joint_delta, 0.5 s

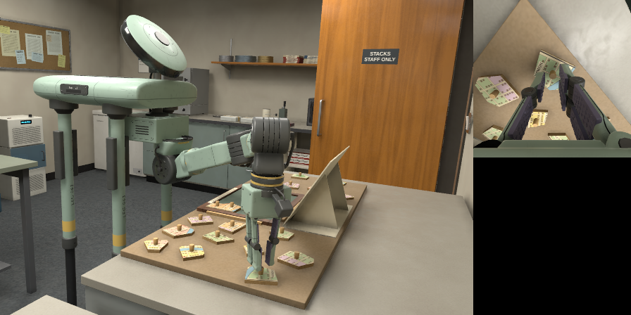R joints 15 110 91 49 74 102 -22, 720 -425 61, 0 0 -100, -69 -72 0, 21. Torso joints 601. Base. Camera 950 -1096 403, -40 90 -20, 91 41 4

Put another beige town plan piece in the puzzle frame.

R490488502523503485489500
